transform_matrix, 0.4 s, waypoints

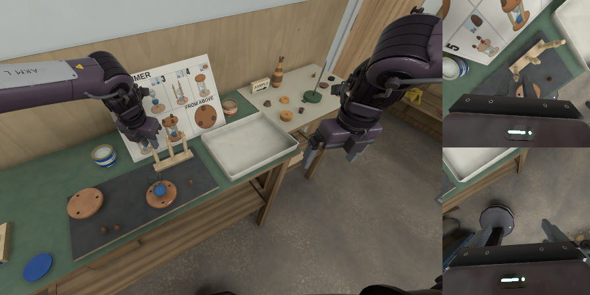R 398 -323 234, 0 0 -100, 0 -100 0, 110. L 605 146 144, 16 -7 -98, -41 -91 0, 26. Base. Camera 133 -13 634, 65 -10 -75, -15 -99 0
right matrix: 1.000 0.001 -0.002 0.398 0.001 -1.000 0.002 -0.323 -0.002 -0.002 -1.000 0.234; gripper: 0.110
left matrix: 0.898 -0.410 0.158 0.605 -0.403 -0.912 -0.073 0.146 0.174 0.002 -0.985 0.144; gripper: 0.026
base: 0.000 0.000 0.000

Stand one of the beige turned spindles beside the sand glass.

right matrix: 1.000 0.001 -0.003 0.398 0.001 -1.000 0.003 -0.323 -0.003 -0.003 -1.000 0.234
left matrix: 0.900 -0.407 0.157 0.605 -0.401 -0.913 -0.072 0.146 0.173 0.002 -0.985 0.144; gripper: 0.000
